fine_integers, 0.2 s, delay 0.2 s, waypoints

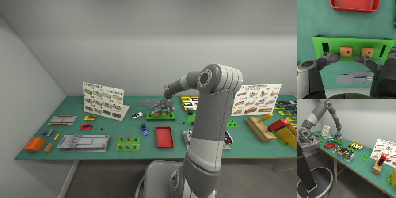R 586 62 71, -1 5 -100, -8 100 5, 37, tips 0 -31 157, 30 125 157, 0 29 160, -30 125 157. Base. Camera 21 163 812, 70 5 -71, 8 -100 0
58643,6191,7054,1288,-31340,-825,3678,0,-3099,15738,3034,12458,15715,0,2909,16010,-3034,12450,15685,0,0,0

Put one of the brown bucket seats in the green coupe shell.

58593,6206,5747,1206,-31319,-847,3746,0,-3087,15743,3034,12431,15699,0,2929,16002,-3034,12456,15678,-12,-1,-8
